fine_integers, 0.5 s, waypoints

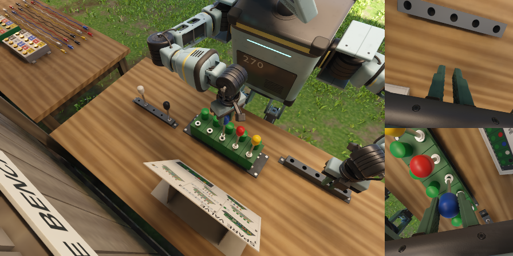R 402 -2 252, -1 1 -100, 93 -37 -2, 30. L 374 408 171, 0 -1 -100, 1 100 -1, 14. Base. Camera 811 170 904, -41 -33 -85, -59 81 -3
40183,-220,25238,-25848,-17558,87,2962,37378,40799,17075,93,31393,-114,1416,0,0,0

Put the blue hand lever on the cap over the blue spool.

40216,-247,24088,-25867,-17533,95,0,37370,40815,17061,90,31394,-118,1416,15,0,0
